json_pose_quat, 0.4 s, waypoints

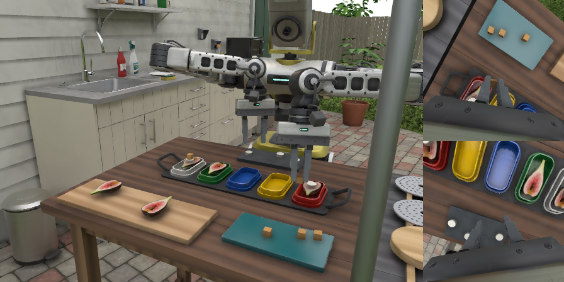R 301 -38 91, 12 6 -99, 48 -88 0, 43. L 523 139 92, 21 5 -98, 26 -96 0, 15. Base. Camera 1248 250 407, -86 -39 -31, -41 91 0
{"right": {"position": [0.301, -0.038, 0.091], "rotation": [0.014, -0.967, -0.246, -0.064], "gripper": 0.043}, "left": {"position": [0.523, 0.139, 0.092], "rotation": [0.013, -0.985, -0.133, -0.108], "gripper": 0.015}, "base": [0.000, 0.000, 0.000]}

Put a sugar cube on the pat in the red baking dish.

{"right": {"position": [0.215, 0.018, 0.071], "rotation": [0.004, -0.892, -0.452, -0.007], "gripper": 0.037}, "left": {"position": [0.443, 0.155, 0.086], "rotation": [0.001, -0.994, 0.020, -0.104], "gripper": 0.013}}
